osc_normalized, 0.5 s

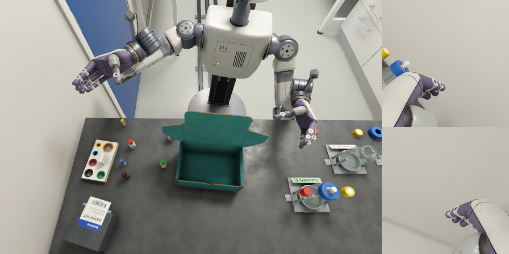R 571 -374 1184, 98 12 12, 14 -98 -14, 96, tips 15 -12 123, 21 106 124, 4 106 125, -13 107 122, -28 104 102. L 526 207 1034, 71 -70 8, -70 -71 -7, 96, tips 15 12 123, 21 -106 124, 4 -106 125, -13 -107 122, -28 -104 102. Base. Camera 892 -65 1638, -46 -7 -89, -18 98 1

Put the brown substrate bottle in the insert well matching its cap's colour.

[0.000, 0.000, 0.000, 0.000, 0.000, 0.000, -0.66, 0.000, 0.000, 0.000, -0.030, 0.000, 0.000, 0.006, -0.326, -0.149, 0.006, -0.298, -0.087, 0.022, -0.211, 0.023, 0.000, 0.000, 0.000, 0.000, 0.000, 0.000, -1.00, 0.000, 0.000, 0.000, 0.000, 0.000, 0.000, 0.000, 0.000, 0.000, 0.000, 0.000, 0.000, 0.000, 0.000, 0.000, 0.004, 0.001, 0.000]
